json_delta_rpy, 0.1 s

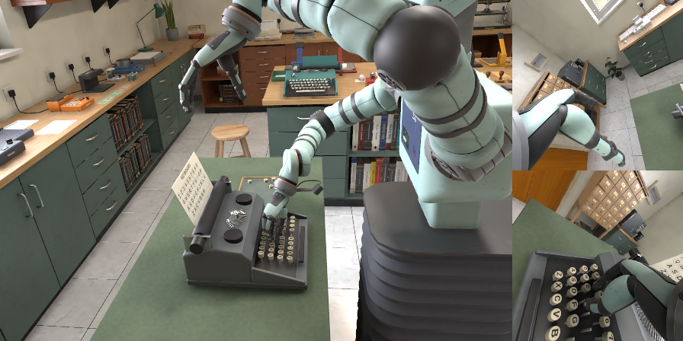R 407 13 96, 4 6 -100, 64 77 7, 11, tips 12 23 104, 13 56 105, 5 36 62. L 469 240 544, 0 0 -100, -87 -50 0, 81, tips 13 10 103, 18 -89 104, 3 -90 105. Base. Camera 306 888 746, 14 -88 -46, -99 -12 -7

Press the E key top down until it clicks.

{"right": {"position": {"x": -2.3, "y": 1.5, "z": -3.5}}}
